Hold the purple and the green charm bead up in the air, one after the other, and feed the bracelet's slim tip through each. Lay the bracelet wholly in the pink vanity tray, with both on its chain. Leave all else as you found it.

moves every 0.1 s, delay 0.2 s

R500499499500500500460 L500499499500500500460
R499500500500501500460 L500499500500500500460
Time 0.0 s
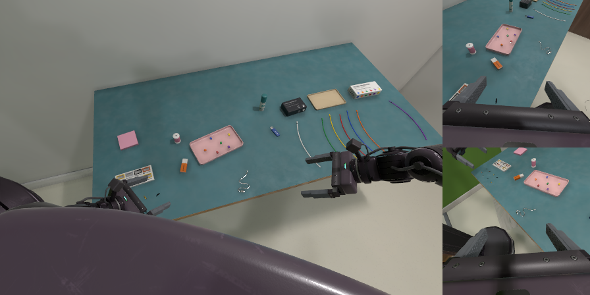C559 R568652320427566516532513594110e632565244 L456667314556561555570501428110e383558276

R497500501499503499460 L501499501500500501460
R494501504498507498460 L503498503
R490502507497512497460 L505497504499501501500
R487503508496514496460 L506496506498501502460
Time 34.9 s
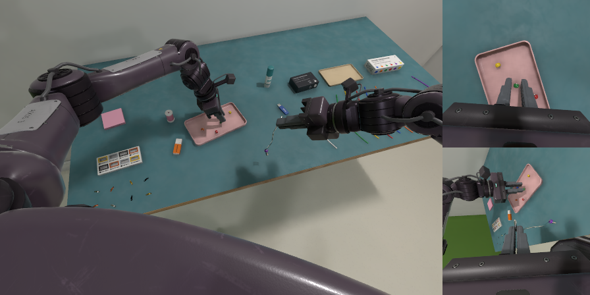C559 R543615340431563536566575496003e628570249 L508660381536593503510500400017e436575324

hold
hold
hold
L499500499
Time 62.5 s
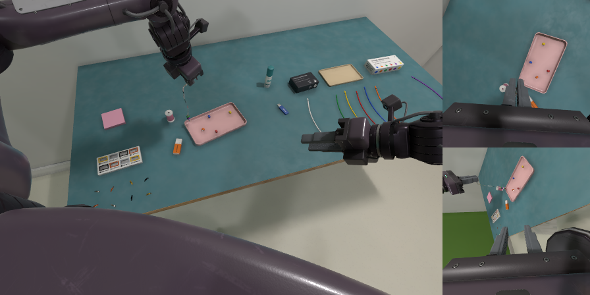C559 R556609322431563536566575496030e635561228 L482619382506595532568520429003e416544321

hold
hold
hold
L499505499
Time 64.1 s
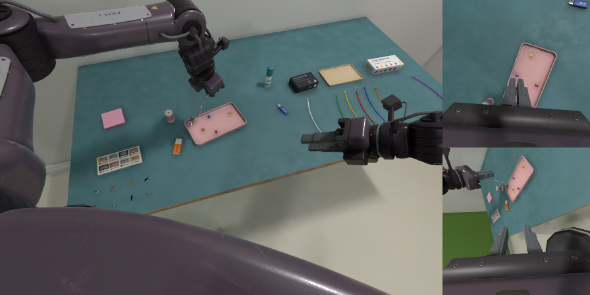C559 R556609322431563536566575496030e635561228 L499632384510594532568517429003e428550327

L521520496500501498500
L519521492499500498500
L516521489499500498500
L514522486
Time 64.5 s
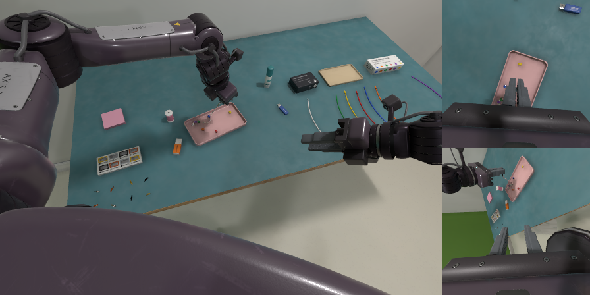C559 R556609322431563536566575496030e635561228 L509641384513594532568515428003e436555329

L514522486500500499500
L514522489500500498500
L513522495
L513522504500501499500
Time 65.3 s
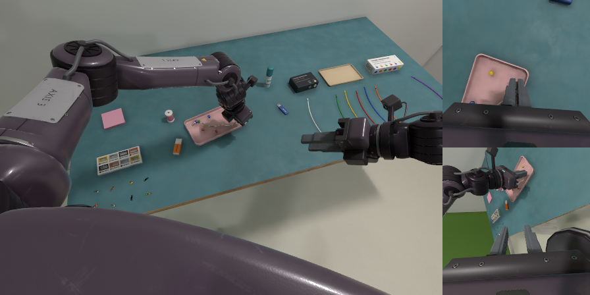C559 R555609322431563536566575496030e635561228 L522661380516594531568512428003e448566329

L499501500
hold
hold
hold
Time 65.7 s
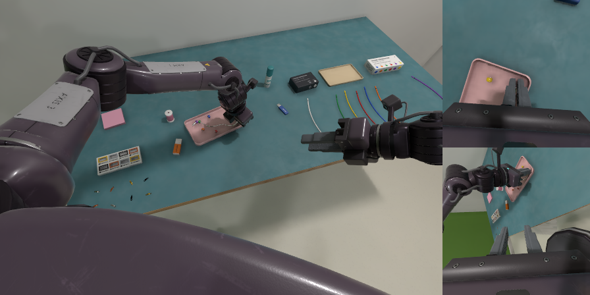C559 R555609322431563536566575496030e635561228 L523665382517594531568512428003e451568329

L499499499500500500510
L499499499500500500507
hold
hold
L499497499
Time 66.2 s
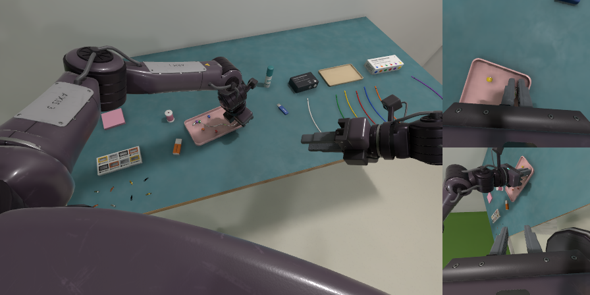C559 R555609322431563536566575496030e635561228 L523665382516594531568512428006e451568328

L499492499
L498485499
L496476496e493486503
L492468491500500500530
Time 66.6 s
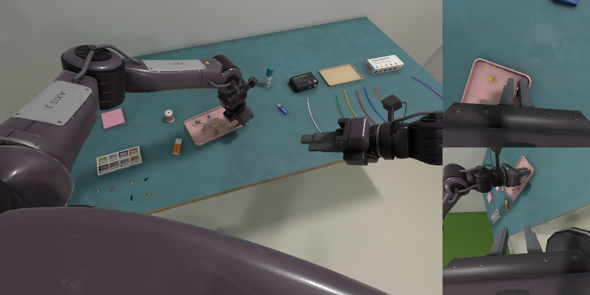C559 R555609322431563536566575496030e635561228 L523663382516594531568512428010e450567329

L485465483
L479466477
L477466474
L478467475
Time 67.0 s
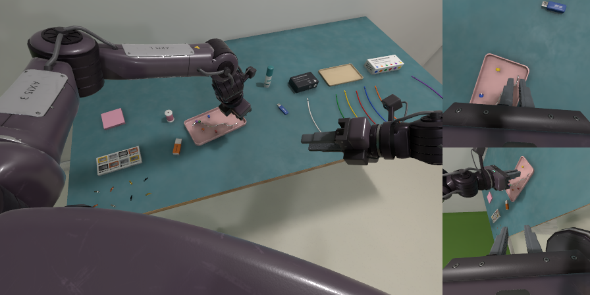C559 R555609322431563536566575496030e635561228 L518649377517593531568512428010e442560329

L480471477
L484477482
L489484488
L494491492
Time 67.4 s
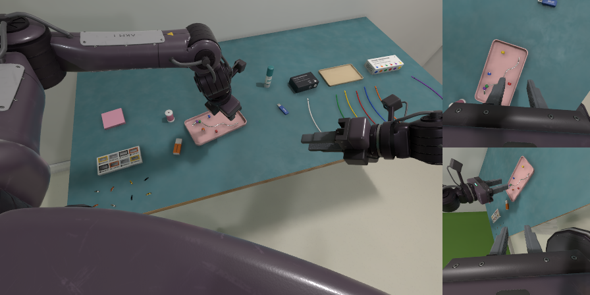C559 R556609322431563536566575496030e635561228 L510637368517593532568512428040e429554327

L498496496
hold
L499499499
hold
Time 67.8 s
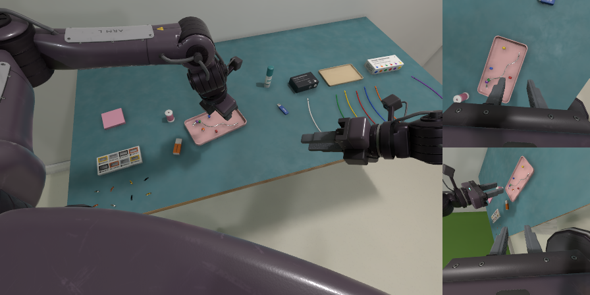C559 R556609322431563536566575496030e635561228 L507632364517594531568512428040e425552326

hold
hold
hold
hold
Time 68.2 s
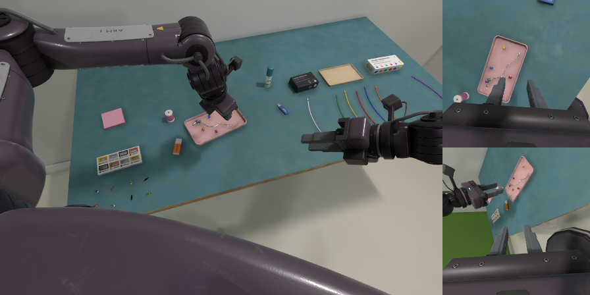C559 R556609322431563536566575496030e635561228 L507632364516594531568512428040e425552326

hold
hold
hold
hold
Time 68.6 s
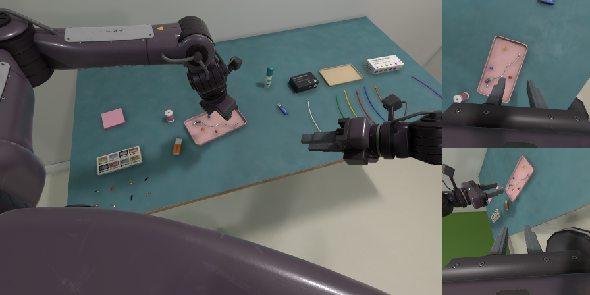C559 R556609322431563536566575496030e635561228 L507632364516594531568512428040e425552326

done
